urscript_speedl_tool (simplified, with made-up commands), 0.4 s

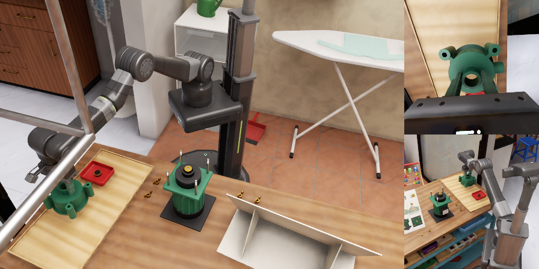R -451 908 713, 0 100 0, -92 0 39, 40. Base. Camera 1037, 1 67 74, 100 -2 0

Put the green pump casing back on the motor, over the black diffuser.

speedl(in_tool([-0.004, -0.007, -0.226, 0.00, 0.00, 0.00]), a=5)
rq_move(186)
set_base([0.000, 0.000, 0.000])
